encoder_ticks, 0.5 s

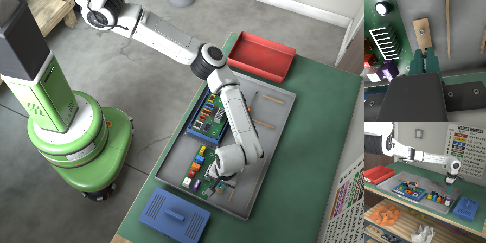R joints -4 66 86 65 -67 -83 -139, 798 -315 41, 0 0 -100, 98 -21 0, 8. Torso joints 519. Base. Camera 770 -750 1187, -13 49 -86, 97 24 -1
2004,2797,3027,2788,1290,1098,464,8,519,0,0,2048

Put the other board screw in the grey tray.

2005,2790,3028,2781,1297,1107,468,0,519,0,0,2048
